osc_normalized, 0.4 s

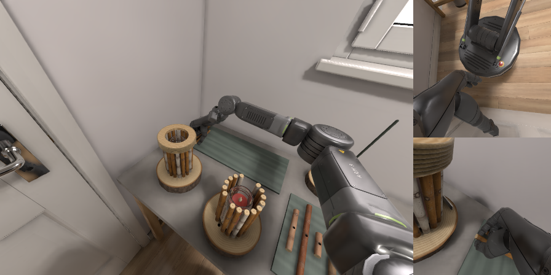R 605 -218 832, -13 17 -98, 79 61 0, 3, tips 15 33 124, 16 57 126, 7 44 72, -10 41 64, -21 39 58. L 220 262 639, 16 45 -88, 38 79 48, 96, tips 15 12 123, 21 -106 124, 4 -106 125, -13 -107 122, -28 -104 102. Base. Head -24 32. Camera 159 -37 1270, 67 -35 -65, -40 -91 7

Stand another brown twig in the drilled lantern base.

[0.014, -0.087, 0.153, -0.152, -0.123, 0.082, 1.00, 0.000, 0.000, 0.000, 0.000, 0.000, 0.000, 0.000, 0.000, 0.000, 0.000, 0.000, 0.000, 0.000, 0.000, 0.000, 0.000, 0.000, 0.000, 0.000, 0.000, 0.000, -1.00, 0.000, 0.000, 0.000, 0.000, 0.000, 0.000, 0.000, 0.000, 0.000, 0.000, 0.000, 0.000, 0.000, 0.000, 0.000, 0.000, 0.000, 0.000, 0.000, 0.000]
